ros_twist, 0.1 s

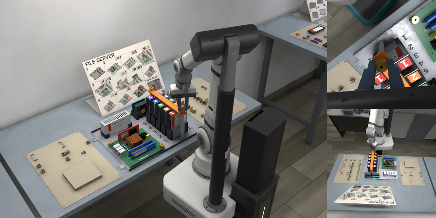R 319 -100 183, 0 0 -100, 62 79 0, 20. Base. Camera -610 945 1208, 57 -57 -59, -71 -70 -1

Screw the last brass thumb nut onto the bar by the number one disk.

twist: {linear: {x: 0.004, y: -0.006, z: -0.003}, angular: {x: 0.00, y: 0.01, z: -1.66}}
gripper: {position: 0.000}
cmd_vel: {linear: {x: 0.000, y: 0.000}, angular: {z: 0.00}}
